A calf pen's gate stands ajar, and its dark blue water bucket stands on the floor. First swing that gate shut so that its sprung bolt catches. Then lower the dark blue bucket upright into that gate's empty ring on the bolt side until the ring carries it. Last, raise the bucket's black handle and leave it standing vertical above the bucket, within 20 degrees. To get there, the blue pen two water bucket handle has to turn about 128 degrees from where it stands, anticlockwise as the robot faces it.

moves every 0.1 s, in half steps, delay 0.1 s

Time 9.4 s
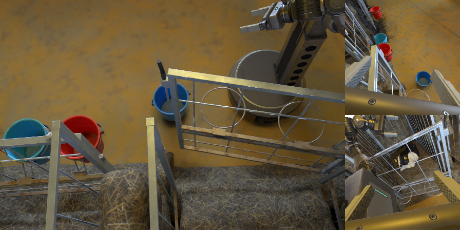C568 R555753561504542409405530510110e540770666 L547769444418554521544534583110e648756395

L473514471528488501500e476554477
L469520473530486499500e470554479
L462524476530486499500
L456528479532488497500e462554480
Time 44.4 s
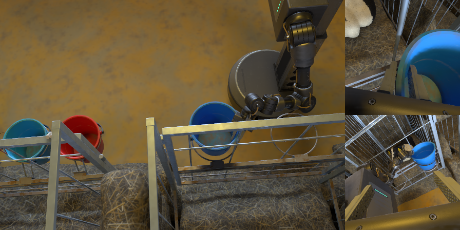C568 R555811561504542409405530510110e540827666 L548928382460562433414499550021e641923429

L499590510504500498500e480334355
L501588508e445380406
L502582504e439438452
L504578502e450478479
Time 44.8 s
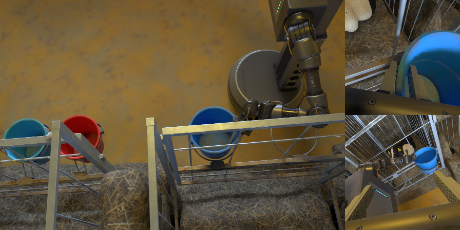C568 R555811561503542409405530510110e540827666 L547945383461563433413500550022e640889398

L506570499e460502494
L504566498
L504560500
L502552500500500502500
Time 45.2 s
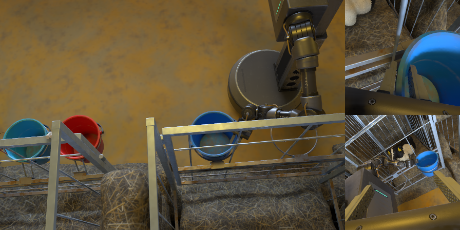C568 R555811561504542409405530510110e540827666 L548960382462563433413500550022e632888395

L502546500
L502536500
L502530500
L500518500
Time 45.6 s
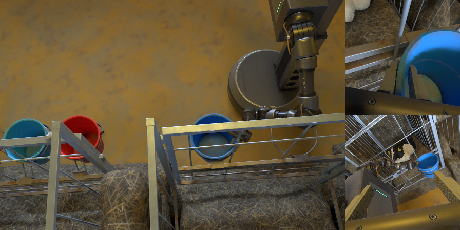C568 R556811561504542409405530510110e540827666 L549970382461563433414499550021e630893398

hold
hold
hold
hold
